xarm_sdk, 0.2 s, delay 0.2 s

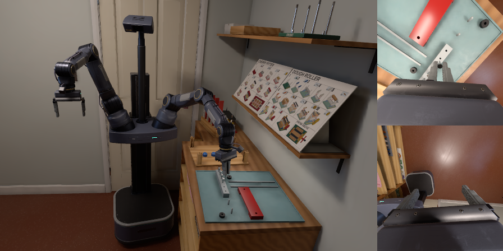R 363 -400 349, 0 0 -100, 0 -100 0, 110. L 692 344 120, 17 6 -98, 34 -94 0, 12. Base. Camera 1605 -179 772, -88 29 -37, 29 95 7
right.set_servo_cartesian([363.5, -399.5, 349.2, -180.0, 0.1, 0.0])
right.set_gripper_position(850)
left.set_servo_cartesian([692.5, 343.8, 119.8, 180.0, -10.2, 19.9])
left.set_gripper_position(91)
base.move(0.0, 0.0, 0.0)

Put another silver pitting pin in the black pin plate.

right.set_servo_cartesian([363.5, -399.5, 349.1, -180.0, 0.1, 0.0])
left.set_servo_cartesian([620.2, 369.0, 184.6, 180.0, -10.0, 19.9])
left.set_gripper_position(53)
